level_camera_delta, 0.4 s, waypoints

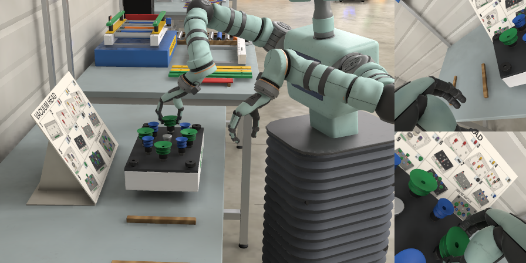R -83 602 1618, 0 100 0, -97 0 23, 33, tips 13 17 104, 21 63 105, 5 62 105. L 121 532 1316, 0 100 0, 85 0 53, 43, tips 13 -11 104, 20 -67 105, 5 -67 105. Base. Camera 750, 0 37 93, 100 0 0

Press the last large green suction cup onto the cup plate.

R500513501500500500485t504537484i498481495m500483493 L500500500500500500501t500500500i500500500m500500500 B500500500
